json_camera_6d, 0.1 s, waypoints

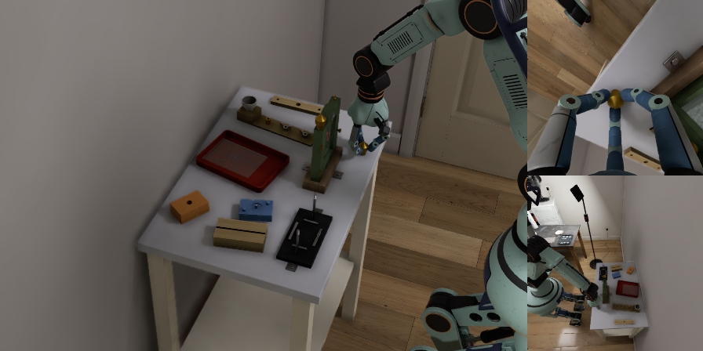R 244 -73 1980, -1 74 68, -98 -15 14, 19, tips 0 -17 146, 15 9 146, -16 9 146. Base. Camera 1315, 1 -74 -68
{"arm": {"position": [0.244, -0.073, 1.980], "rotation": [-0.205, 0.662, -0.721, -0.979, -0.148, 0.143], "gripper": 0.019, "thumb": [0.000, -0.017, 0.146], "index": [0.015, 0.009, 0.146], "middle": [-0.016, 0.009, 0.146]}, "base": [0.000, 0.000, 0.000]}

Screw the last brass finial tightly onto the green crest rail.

{"arm": {"position": [0.244, -0.100, 1.956], "rotation": [-0.216, 0.659, -0.720, -0.976, -0.156, 0.151], "gripper": 0.005, "thumb": [0.000, -0.010, 0.143], "index": [0.006, 0.004, 0.142], "middle": [-0.007, 0.004, 0.142]}, "base": [0.000, 0.000, 0.000]}
